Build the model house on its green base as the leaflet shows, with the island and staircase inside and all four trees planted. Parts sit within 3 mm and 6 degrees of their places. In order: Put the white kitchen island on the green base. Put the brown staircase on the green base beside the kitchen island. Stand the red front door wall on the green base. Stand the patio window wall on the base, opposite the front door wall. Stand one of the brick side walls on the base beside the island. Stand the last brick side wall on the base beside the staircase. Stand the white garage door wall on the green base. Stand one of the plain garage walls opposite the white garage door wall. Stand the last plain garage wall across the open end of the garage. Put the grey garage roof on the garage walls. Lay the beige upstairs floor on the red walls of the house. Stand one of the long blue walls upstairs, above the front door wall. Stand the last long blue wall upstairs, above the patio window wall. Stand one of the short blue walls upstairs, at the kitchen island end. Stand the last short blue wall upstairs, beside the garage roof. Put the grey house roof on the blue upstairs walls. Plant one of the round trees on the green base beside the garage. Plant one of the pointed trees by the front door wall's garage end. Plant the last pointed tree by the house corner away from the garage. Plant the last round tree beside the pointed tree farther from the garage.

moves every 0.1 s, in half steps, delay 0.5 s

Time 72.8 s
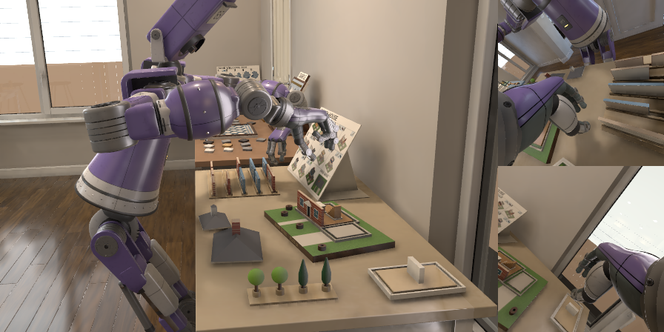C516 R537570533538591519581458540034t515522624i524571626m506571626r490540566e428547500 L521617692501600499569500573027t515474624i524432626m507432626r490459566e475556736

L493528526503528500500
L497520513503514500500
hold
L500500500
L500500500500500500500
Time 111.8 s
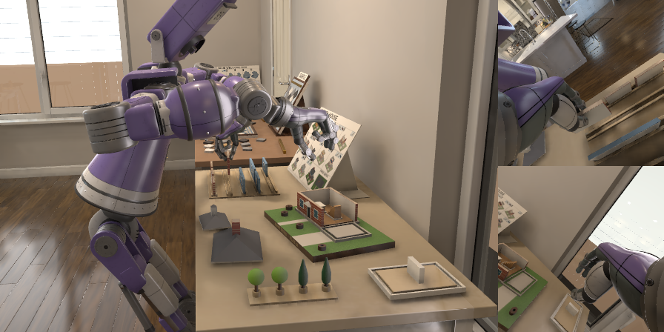C516 R537570533538591519581457540034t515522624i524571626m506571626r490540566e428548500 L475615699501600500600499509005t515465624i523445625m506444625r490458558e453547748

Lt501492498r500499498
Lm499504499 B500499500
Lt501493498i499504499m500503499 B500494500
Lt501494498 B500487500
Li500503499m500502499 B499481500
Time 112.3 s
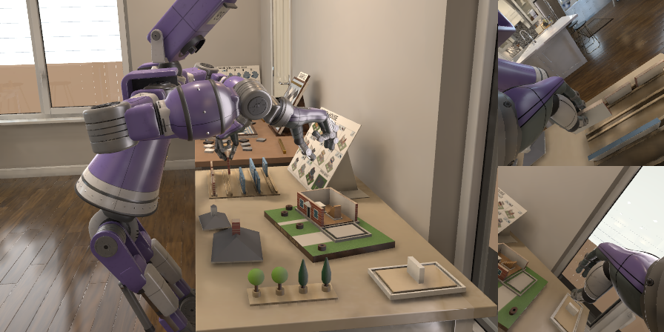C516 R537570533538591519581458540034t515522624i524571626m506571626r490540566e428548500 L476615699500600500600500509004t515464624i523445625m507444625r490458558e453547748

Lt500495499r500500501 B499476500
Lt500496499r500501502 B499471500
B499468500
Li499502499m500502499r500501502 B499467500
Lt501496499 B500466500
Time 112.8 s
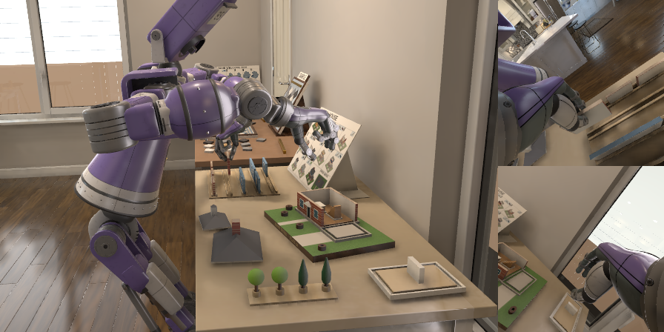C516 R537569531538591518581458540034t515522624i524571626m506571626r490540566e428548497 L476616697500600500600500509004t515464624i523445625m506444625r490457556e454547745

Lt501497499m500501499 B500468499
Lt501496499r500500501 B499470499
B499474500
Lt500494498i500503499m500503499 B499477500
Lr500500499 B500483500
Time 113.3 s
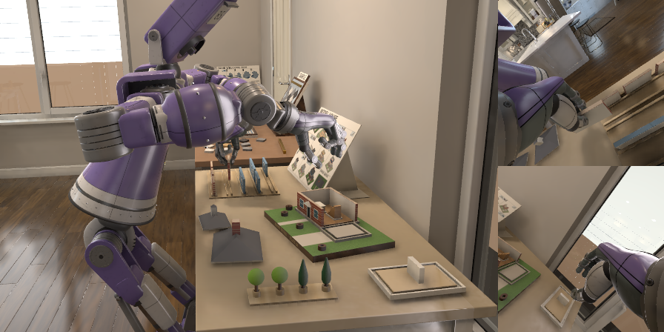C516 R538570515538591519581458540034t515522624i524571626m506571626r490540566e429548481 L477615681500600500600500509005t515465624i524445625m506444625r490458558e455547729

Lt501494498 B500490500
Lr500499498
Li499504499
hold
Lr500500499
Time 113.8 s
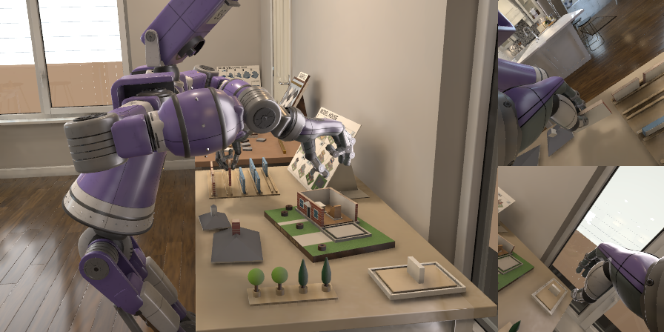C516 R540570498538591519582457539034t515522624i524571626m506571626r490540566e431548464 L478615664500600500600500509004t515464624i524445625m506444625r490458560e457547712

hold
Li499503499
hold
hold
hold
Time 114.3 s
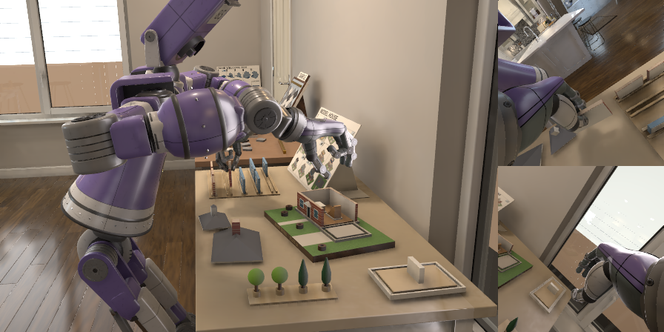C516 R540569497538591518581458539034t515522624i524571626m506571626r490540566e431548463 L479615663500600500600500509004t515464624i524445625m506444625r490457558e457547711

L523496484500482500500
L546490468500464500500r500500501
L565486453501448502500
L580484443500436500500
L583484440498432501500e543490480
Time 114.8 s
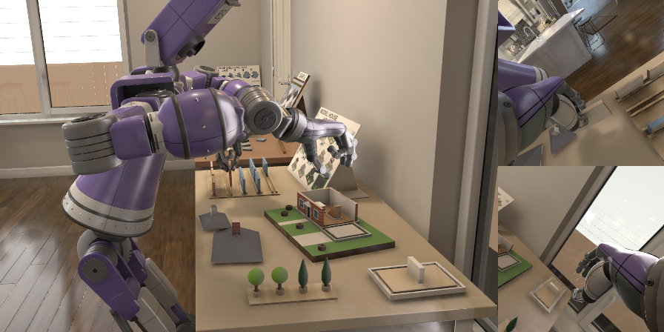C516 R540570496538591519582458539034t515522624i524571626m506571626r490540566e431548463 L479615663500600500600500509004t515464624i524445625m506444625r490457557e457547711

L586484438498430501500
L587484439500430500500
L584486439499432498500
L586488438497430500500e530494480
L583490440497430500500e529490479
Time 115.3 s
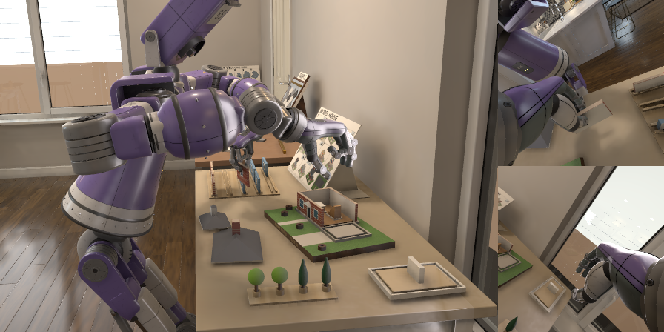C516 R540570496538591518582458539034t515522624i524571626m506571626r490540566e431548463 L492613653500600501590500544004t515464624i524445625m506444625r490457558e465546708

L587488439499430498500e531488478
L586492441499432498500e532490476
L587494439499430498500e533486474
L584492439499430498500e536474465
L583496440497432497500e538466458
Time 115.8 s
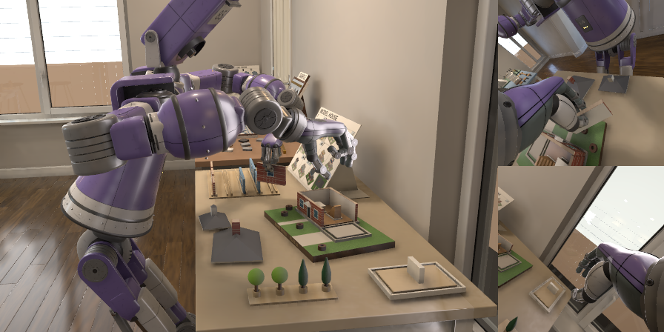C516 R540570496538591518582458539034t515522624i524571626m506571626r490540566e431548463 L515609637498600500545501589004t515464624i524445625m506444625r490457558e476544702

L583502440497432497500e544458446
L577508445499436498500e549448430
L568516450499444498500e543456429
L549522465499460496500e533480445
L529528479499474496500e524500463
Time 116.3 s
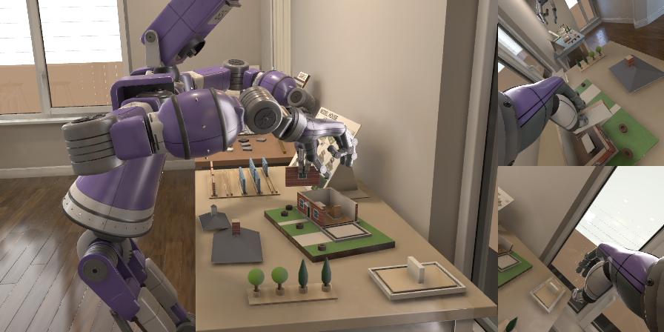C516 R540569496538591518581457539034t515522624i524571626m506571626r490540566e431548463 L538607620498600498482502598004t515464624i524445625m506444625r490457558e486540694

L514520491
hold
hold
Lt501495499
hold
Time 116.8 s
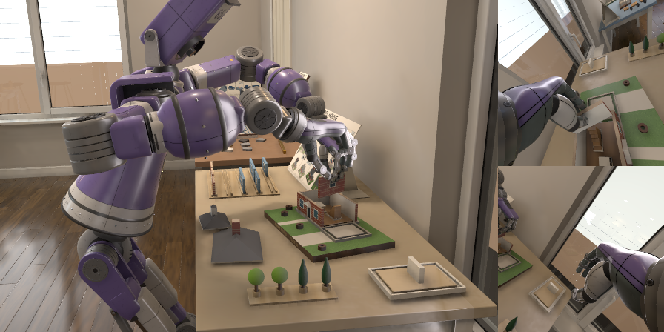C516 R540570496538591518582458539034t515522624i524571626m506571626r490540566e431548463 L558611606500600496432503573004t515464624i524445625m506444625r490457558e499531676

hold
Lm500502499
Lt500496499
Li500502499
Lr500501501
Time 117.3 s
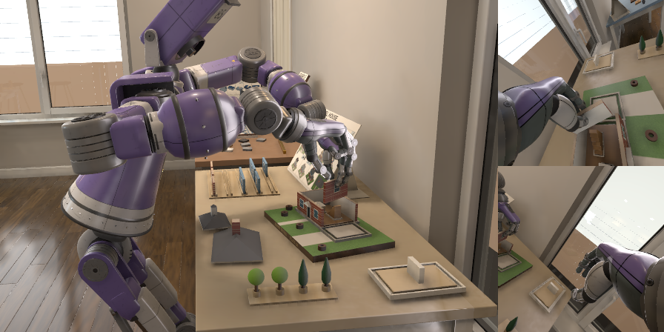C516 R540570496538591519582458539034t515522624i524571626m506571626r490540566e431547463 L559612605501600496430504572004t515464624i524445625m506444625r490457558e499531675

hold
L500500503501498502500t501496499r500501502
L501502504503496503500e501508502
L501510502e503516503
L501520502e504522502
